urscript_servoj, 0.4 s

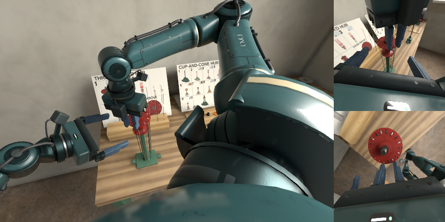R joints 123 64 -123 130 97 -80 134, 349 -260 310, 2 -4 -100, -95 -30 -1, 22. L joints 79 12 -98 93 -44 20 -75, 373 -209 314, -17 -92 -34, -94 25 -21, 110. Torso joints 486. Base. Head -55 43. Camera 76 -68 659, 42 -60 -68, -82 -57 0
servoj([2.1425, 1.1122, -2.1542, 2.2604, 1.6875, -1.3969, 2.3326]) # right
rq_move(203) # right
servoj([1.3733, 0.2066, -1.7079, 1.6169, -0.7739, 0.3546, -1.3053]) # left
rq_move(0) # left
set_torso([0.486])
set_base([0.000, 0.000, 0.0000])
set_head([-0.9652, 0.7498])

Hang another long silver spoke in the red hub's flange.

servoj([2.2045, 1.1226, -2.0974, 2.2433, 1.7756, -1.4787, 2.3048]) # right
set_base([0.000, 0.000, -0.0001])
set_head([-0.9636, 0.7497])
